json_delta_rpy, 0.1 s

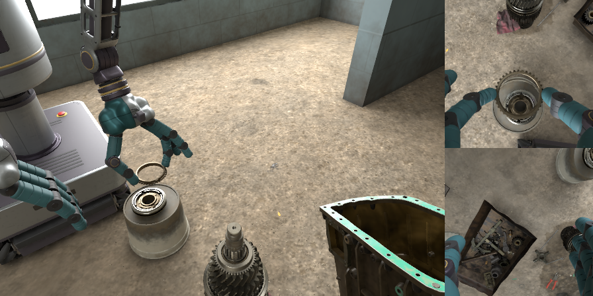R 736 -53 521, 0 0 -100, 0 100 0, 202, tips 0 -119 232, 37 116 235, 0 116 235, -37 116 235. L 562 288 395, 39 5 -92, 13 -99 0, 85, tips 0 58 232, 37 -125 232, 0 -55 234, -37 -124 232. Camera 1280 95 1004, -66 43 -61, 57 82 -4

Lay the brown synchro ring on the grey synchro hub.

{"left": {"position": {"x": -14.4, "y": -1.1, "z": -17.1}, "grip": 0.35}}
